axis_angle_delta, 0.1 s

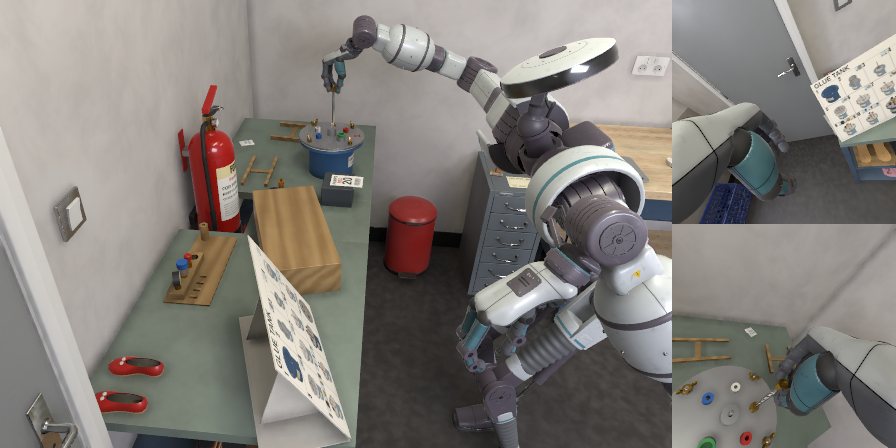R 566 -782 316, 0 0 -100, 65 -76 0, 7, tips 21 42 153, 34 74 155, 8 64 154. L 417 593 383, 0 0 -100, -97 -26 0, 40, tips 21 -27 153, 30 -88 155, 6 -88 154. Base. Camera 721 1152 1006, -8 -83 -56, -100 7 3

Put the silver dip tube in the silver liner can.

right position: 0.0 0.0 -0.2; gripper: 0.0; thumb: 0.2 1.0 -0.2; index: -0.2 -0.9 -0.3; middle: 0.0 -0.2 -0.1
left position: 0.0 0.0 0.0; gripper: 4.1; thumb: 0.0 0.0 0.0; index: 0.0 0.0 0.0
base: 0.0 0.0 0.0
